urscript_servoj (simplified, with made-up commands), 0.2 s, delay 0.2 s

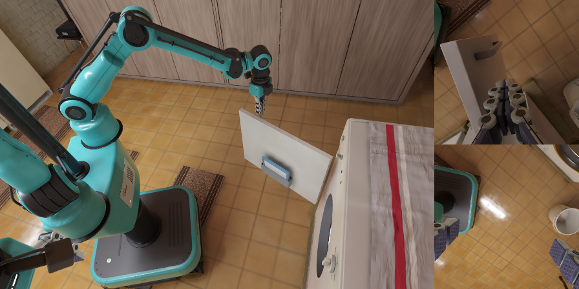R joints 56 -9 84 0 90 -56, 248 -479 1104, 0 0 -100, 0 -100 0, 116. L joints 2 55 125 1 91 -54, 686 201 729, -3 -3 -100, 79 62 -4, 0. Torso joints 29. Camera 520 -564 1500, -4 64 -77, 98 -13 -15
right: servoj([0.9737, -0.1555, 1.4695, 0.0064, 1.5689, -0.9736])
right: rq_move(0)
left: servoj([0.0372, 0.9635, 2.1827, 0.0199, 1.5955, -0.9437])
left: rq_move(255)
set_torso([0.029])

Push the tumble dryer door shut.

right: servoj([0.9736, -0.1557, 1.4697, 0.0056, 1.5690, -0.9734])
left: servoj([0.0390, 0.9949, 2.2120, 0.0296, 1.6047, -0.9452])
left: rq_move(254)
